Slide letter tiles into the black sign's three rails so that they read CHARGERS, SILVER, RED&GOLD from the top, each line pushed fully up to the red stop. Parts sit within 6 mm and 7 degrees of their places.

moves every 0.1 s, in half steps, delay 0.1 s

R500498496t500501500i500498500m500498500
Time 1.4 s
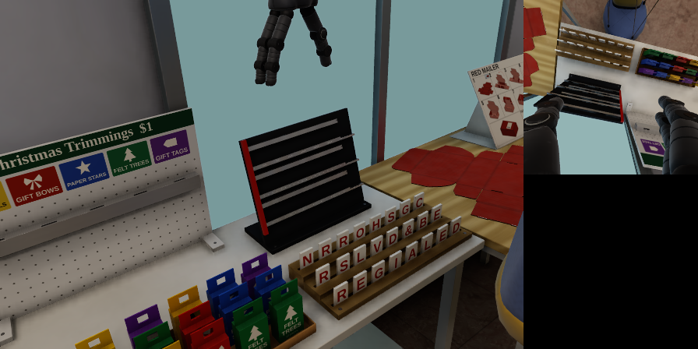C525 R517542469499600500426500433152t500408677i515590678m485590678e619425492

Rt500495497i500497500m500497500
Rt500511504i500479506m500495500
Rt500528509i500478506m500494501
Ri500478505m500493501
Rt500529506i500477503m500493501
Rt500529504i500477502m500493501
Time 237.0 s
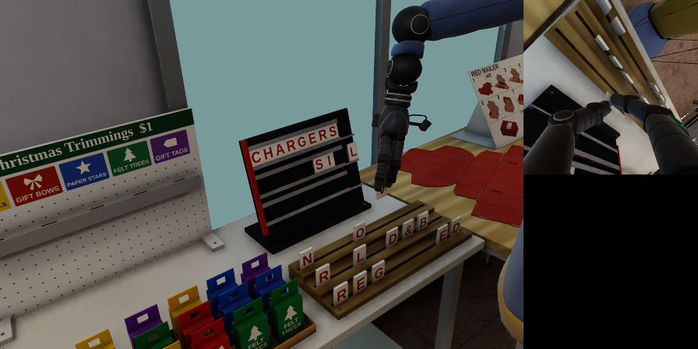C525 R568616483478595476483472405022t500490675i515508677m485562678e692514500

R532474599488502500500
R532474599488502500500e503482501
R531474602490502499500
R522478603492502498500
R510486602490502499500
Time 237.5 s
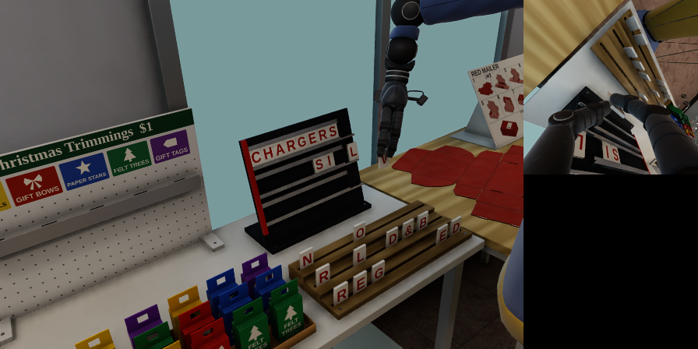C525 R577610511478591465482461410022t500490675i515508677m485562678e694510500

R489502594490502499500e432484526
R474514579492502498500e414468531
R469514555e423468526
R472512532501502497500e441480518
R486506512502502499500e466486513
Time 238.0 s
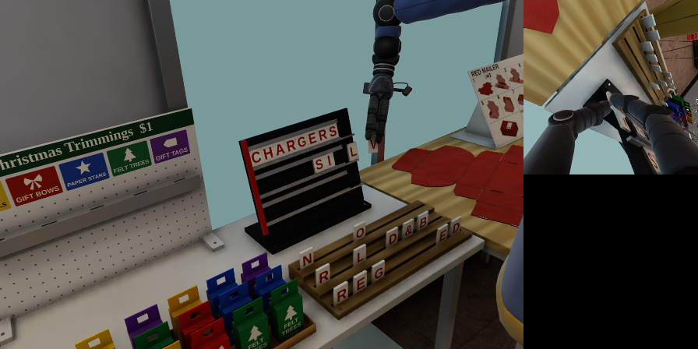C525 R574611535477587457480453414022t500490675i515508677m485562678e677504506

R497500502e483488507
hold
hold
hold
hold
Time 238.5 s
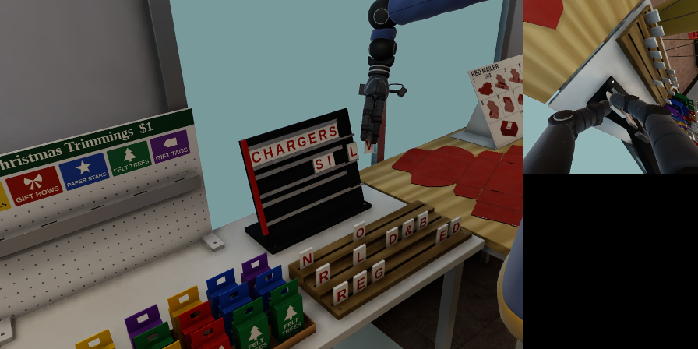C525 R572612537477588458479453414022t500490675i515508677m485562678e674501508

R489498493499500498500
R479498487499502498500
R470496480
R468496477
R468496477502506499500
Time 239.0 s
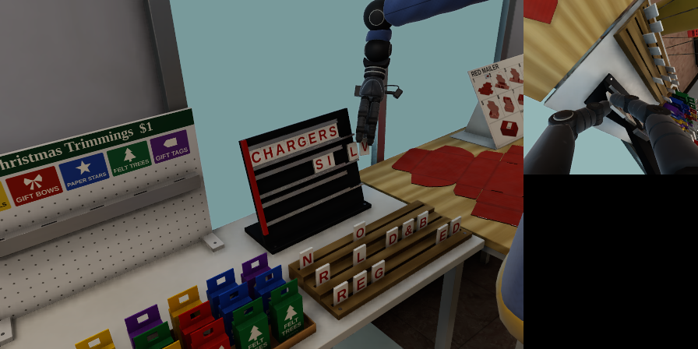C525 R568612535478588457478453415022t500490675i515508677m485562678e671502508

R474496478504512500500
R480496481507514500500
R485496486507514500500
R490498490504510500500
R494500494t500503499i500498499
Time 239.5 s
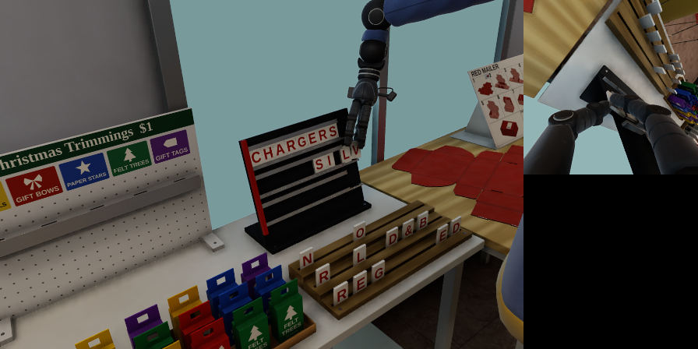C525 R561612531474590463470457415022t500490675i515508676m485562678e674503507

Rt500504498i500497498
Rt500506497i500495496
Rt500507496i500492495
Rt500508497i500489495
Rt500502500i500502498
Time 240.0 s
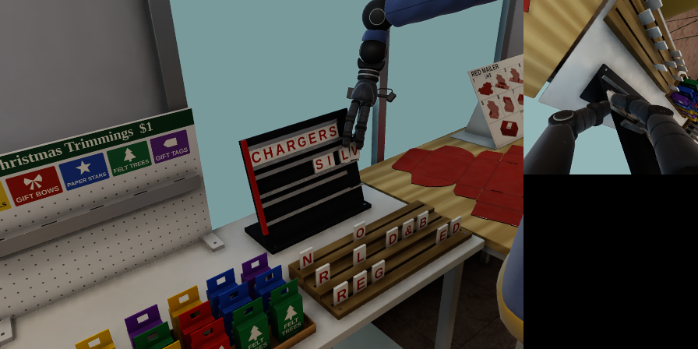C525 R561613531474590464468457415022t500491675i515510675m485562678e674504507

Rt500499502i500509499
Rt500495504
R501496497500502500500t500491505i500509499
Rt500491503i500507500
R501496497500500500500t500498499i500502502
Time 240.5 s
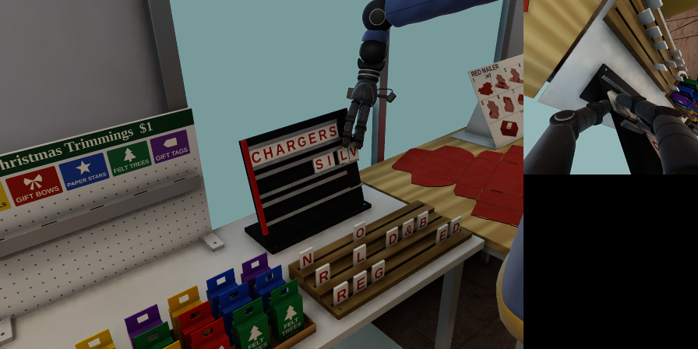C525 R561613531474590464468457416030t500487678i515518674m485562678e674504507

Rt500503498i500498503
Rt500504498
Rt500503499i500497502
hold
hold
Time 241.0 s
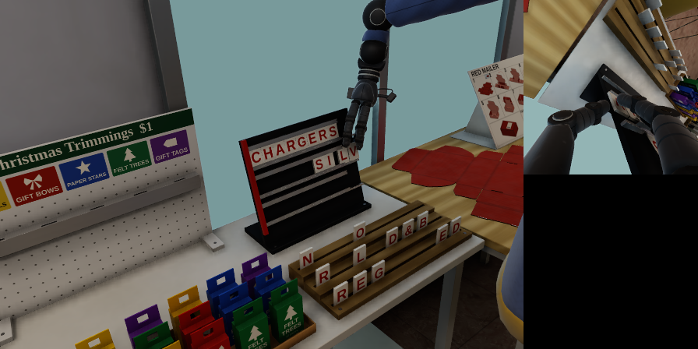C525 R561613531474590464468457416031t500487677i515519678m485562678e674504507

R508496507
R521492513
R541480495503498501500
R555468468504496500500
R560466440507494500500e573482479
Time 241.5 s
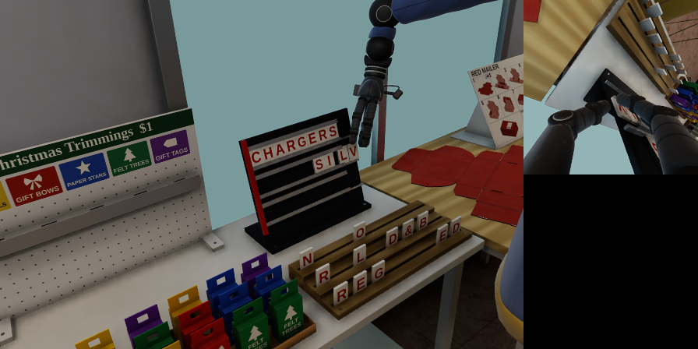C525 R567610531474590465469458415030t500488677i515518678m485562678e678503506

R555474420509494499500
R551492408511494498500
R546514407509492499500
R541528407509492499500
R539532408509492499500
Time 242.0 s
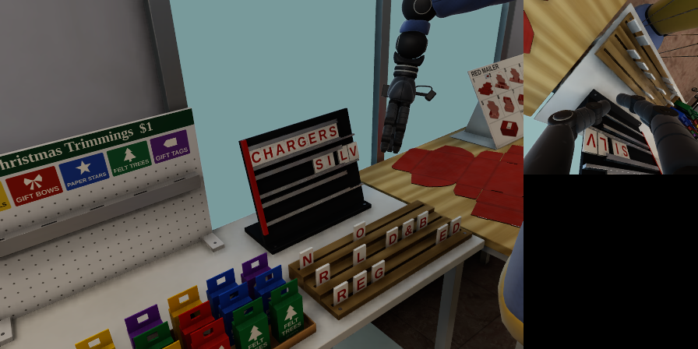C525 R582609509476593473474467409030t500488677i515518678m485562678e699501498

R541534407507492500500e546506476
R539532408507494500500e542506476
R541532407509494499500e542510473
R542534409509492499500e539508475
R539538411509492499500e534508478
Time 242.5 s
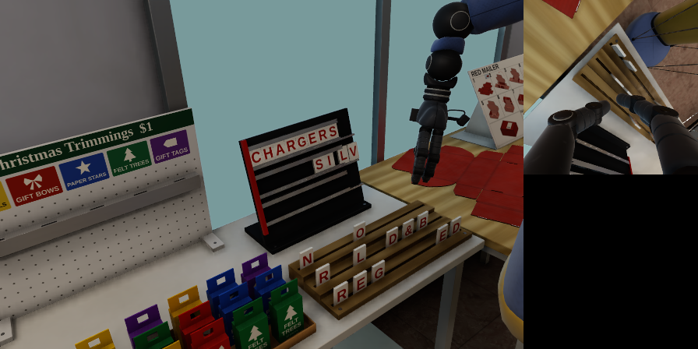C525 R593619485478596480480476405030t500488677i515518678m485562678e712503491

R536542415509494499500e530510480
R531552429507494500500
R522558450507494500500
R513550474
R504534491
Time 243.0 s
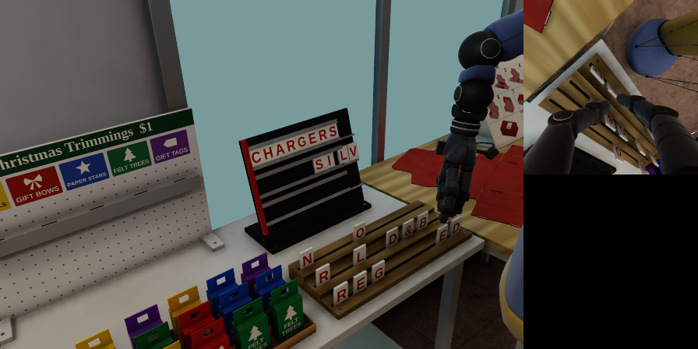C525 R601634467480597487486483402030t500488677i515518678m485562678e717507487

R501518497
R501506497
hold
hold
hold
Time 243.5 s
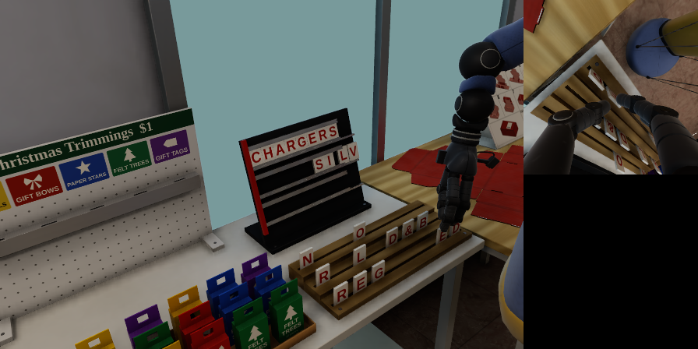C525 R601638467480597486486483402030t500488677i515518678m485562678e716508488

R499510498502500499500
R499522498
R499526498503500501500
R501524497
R502518496
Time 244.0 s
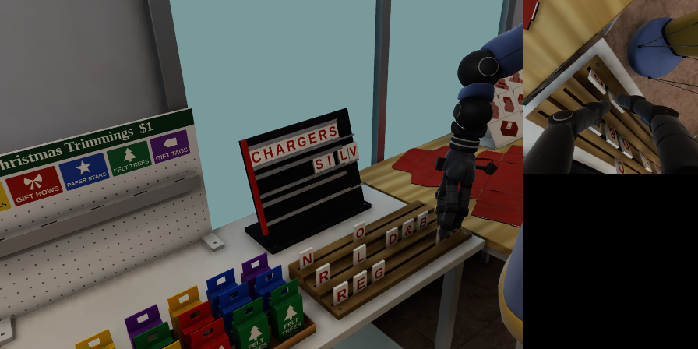C525 R601643467480597488486485402030t500488677i515518678m485562678e715510489

R503510494
hold
hold
hold
hold
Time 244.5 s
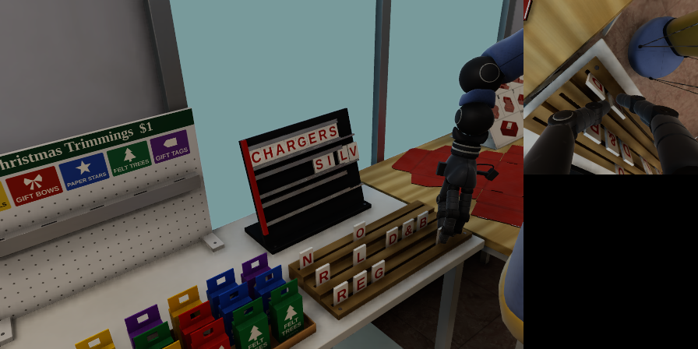C525 R602645466479597488486485402030t500488677i515518678m485562678e714511489

Rt500504498i500488498
hold
Ri500490498
Rt500504498i500492497
Rt500506497i500489495
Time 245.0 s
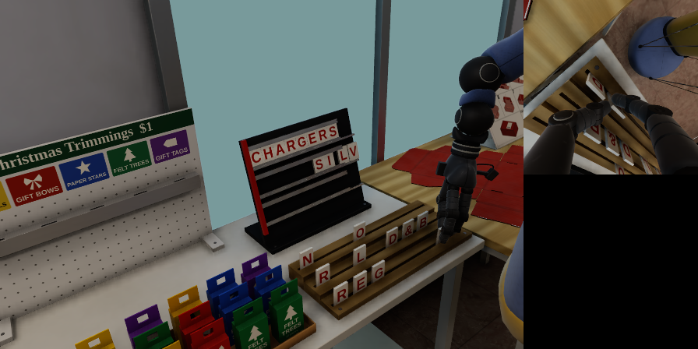C525 R602645466479597488486485402024t500490676i515510677m485562678e714511489

Rt500508495i500485493
Rt500509495i500483492
Rt500509495i500482491
Rt500510496i500482491
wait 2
R499476498
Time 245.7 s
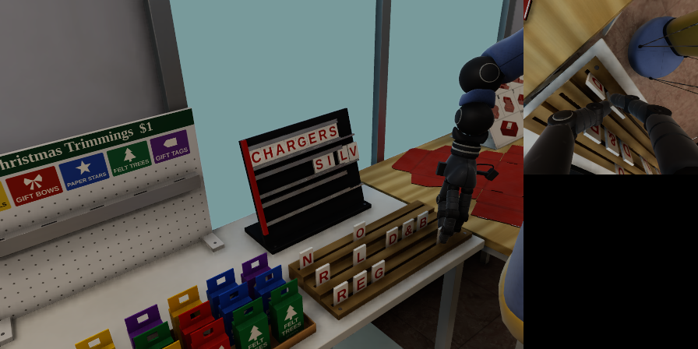C525 R602645466479597488486485402022t500491675i515508676m485562678e714511489

R499452498
R499426498499500498500
R498410504496500500500
R489412529493502500500
R479426556490502499500e496474505
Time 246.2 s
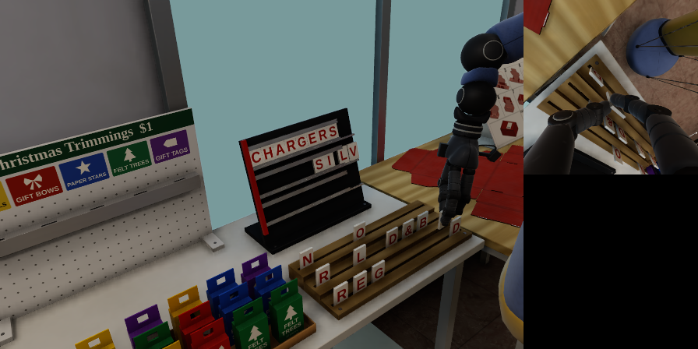C525 R601631467479597487485484402022t500491675i515508676m485562678e719507486

R470446580487502498500
R465460596486502499500
R466468598487502498500
R467470595488502500500
R468470592489502502500
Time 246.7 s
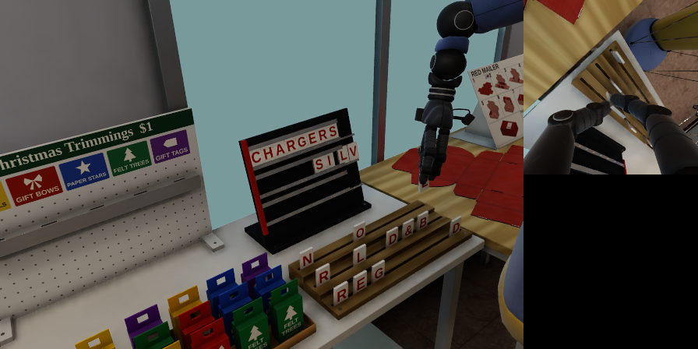C525 R594617489479595476483472405022t500491675i515508676m485562678e713502490

R468470592491502501500e451494528
R468470592490502499500e440488532
R466472593490502499500
R462480594490504499500
R456490592490504499500
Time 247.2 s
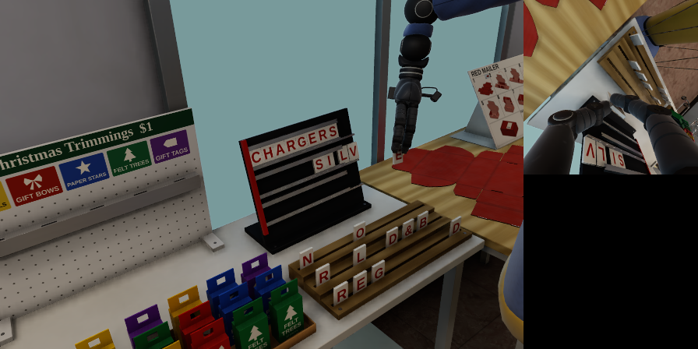C525 R585609515478591465482461410022t500491675i515508676m485562678e698500498

R454504580492502498500
R455514565493502500500e410506531
R464514546e429496525
R475510528500500500500e445486513
R488504511
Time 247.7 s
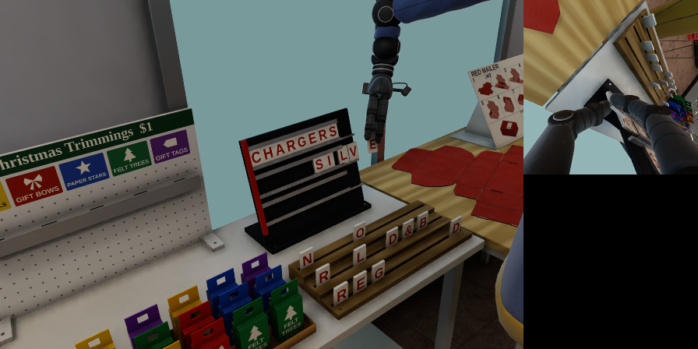C525 R574611536477588457480453414022t500491675i515508676m485562678e676501507

hold
hold
R501498497
hold
hold
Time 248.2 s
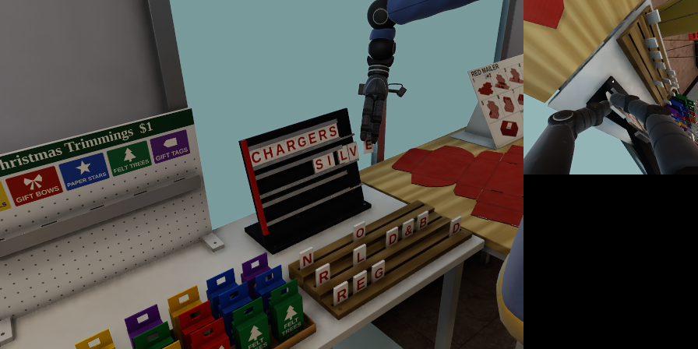C525 R572612538478588458480453414022t500491675i515508676m485562678e673499508

R489498493499502498500
R479498487496504498500
R472498479
R468498477
R470496476503504501500
